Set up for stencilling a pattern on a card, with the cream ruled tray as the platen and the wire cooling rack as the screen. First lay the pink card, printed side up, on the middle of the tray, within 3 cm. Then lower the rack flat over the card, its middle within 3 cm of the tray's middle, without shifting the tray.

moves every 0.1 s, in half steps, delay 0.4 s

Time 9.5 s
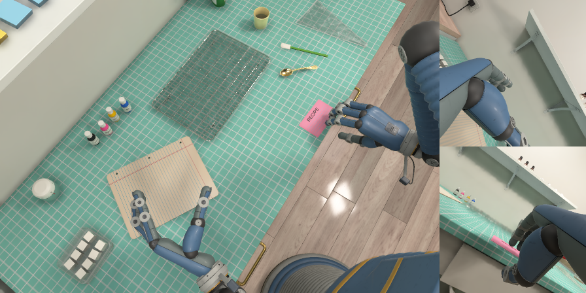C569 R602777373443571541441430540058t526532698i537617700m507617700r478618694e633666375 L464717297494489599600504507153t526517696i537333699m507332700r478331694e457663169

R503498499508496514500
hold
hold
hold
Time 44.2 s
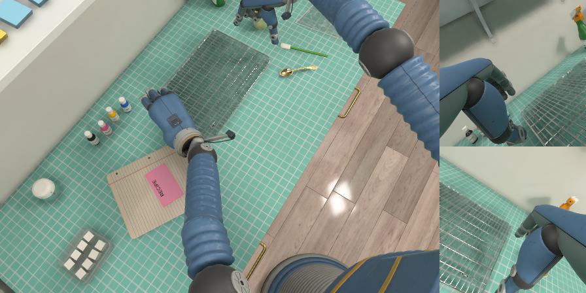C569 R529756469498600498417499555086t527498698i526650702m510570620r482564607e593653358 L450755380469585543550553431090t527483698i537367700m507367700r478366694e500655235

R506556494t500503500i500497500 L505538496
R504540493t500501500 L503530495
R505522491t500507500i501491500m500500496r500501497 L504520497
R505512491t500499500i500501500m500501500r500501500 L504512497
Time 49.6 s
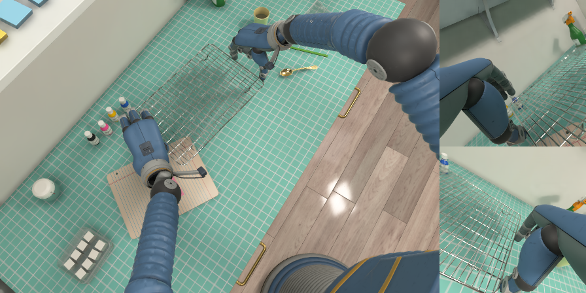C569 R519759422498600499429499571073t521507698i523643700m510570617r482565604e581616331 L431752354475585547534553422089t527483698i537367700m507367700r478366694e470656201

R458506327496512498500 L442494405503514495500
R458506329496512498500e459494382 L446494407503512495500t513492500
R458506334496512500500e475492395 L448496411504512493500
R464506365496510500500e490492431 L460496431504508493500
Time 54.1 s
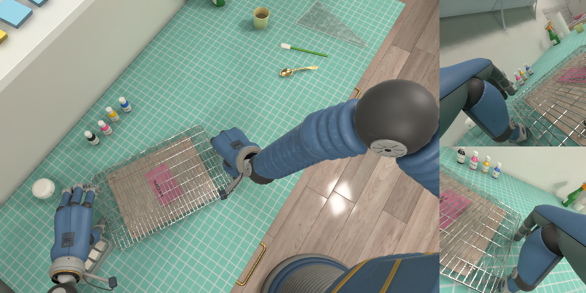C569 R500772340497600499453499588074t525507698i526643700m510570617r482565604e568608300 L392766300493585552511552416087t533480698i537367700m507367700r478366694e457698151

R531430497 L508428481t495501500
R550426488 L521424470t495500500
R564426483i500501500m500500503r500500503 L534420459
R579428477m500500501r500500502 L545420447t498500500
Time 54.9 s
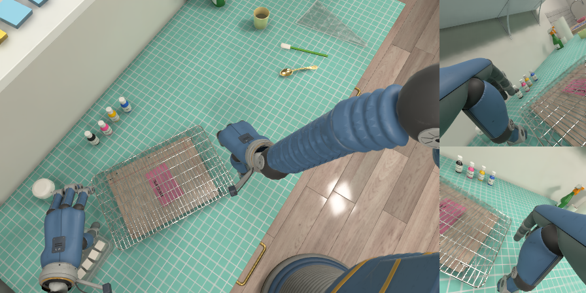C569 R510753337496600500453498588074t526507698i526644700m510570619r482565606e582591295 L396748292492585552512553416090t527483698i537367700m507367700r478366694e455684138

R549468486 L530462471
R531480494 L518476483
R516492500
hold
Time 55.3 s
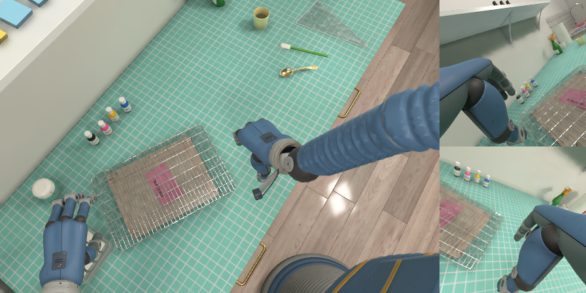C569 R522743332495600500453498588074t526507698i526644700m510570617r482565604e595580290 L403737283491584553512554416090t527483698i537367700m507367700r478366694e457674124

hold
hold
hold
hold
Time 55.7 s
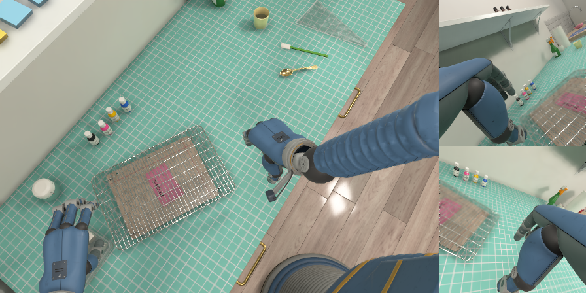C569 R527740331496600499453499588074t526507698i526644700m510570617r482565604e598578287 L406734280492585552512553416090t527483698i537367700m507367700r478366694e457671122

hold
R506500501 L506494501
R507502504 L508492502
L508490502
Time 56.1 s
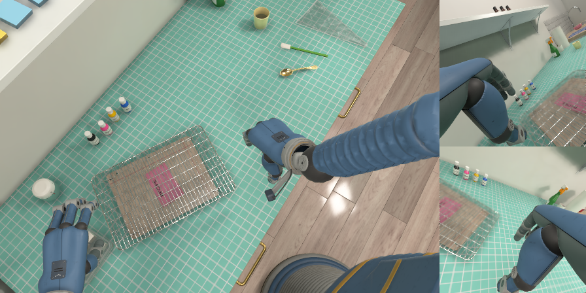C569 R527740331497600499453499588074t526507698i526644700m510570617r482565604e598577286 L406733280493585552512553416090t527483698i537367700m507367700r478366694e457671122

hold
R506498501
hold
hold
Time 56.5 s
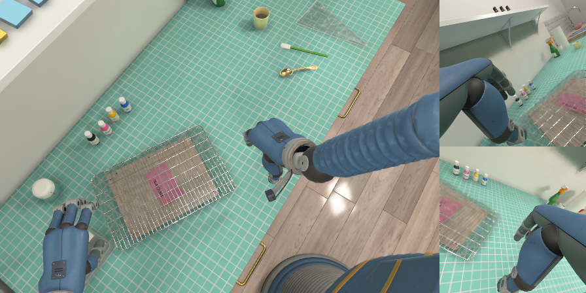C569 R527740331497600499453499588074t526507698i526644700m510570617r482565604e598578287 L406733280493585552512553416090t527483698i537367700m507367700r478366694e457671122

hold
hold
hold
hold
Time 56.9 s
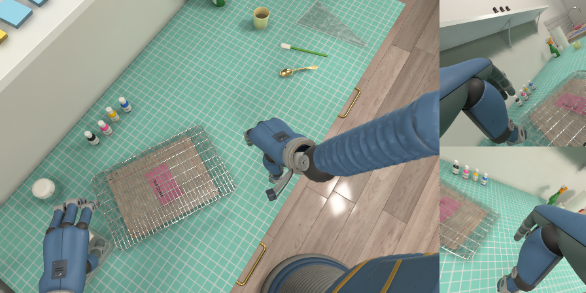C569 R528740331497600499453499588074t526507698i526644700m510570617r482565604e598578287 L406733280493585552512553416090t527483698i537367700m507367700r478366694e457670122

hold
hold
hold
hold
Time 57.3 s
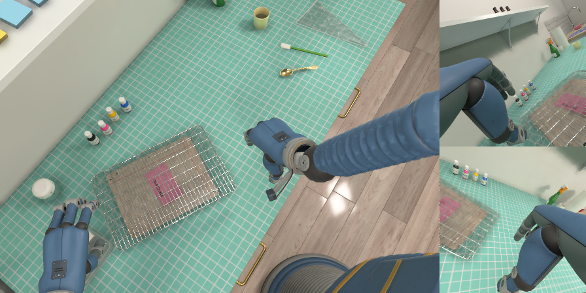C569 R527740331497600499453499588074t526507698i526644700m510570617r482565604e598578287 L406733280493585552512553416090t527483698i537367700m507367700r478366694e457670122

hold
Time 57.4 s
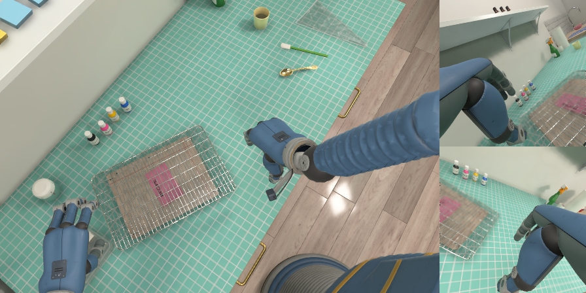C569 R527740331497600499453499588074t526507698i526644700m510570617r482565604e598578287 L406733280493585552512553416090t527483698i537367700m507367700r478366694e457670122

hold
hold
hold
hold
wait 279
done
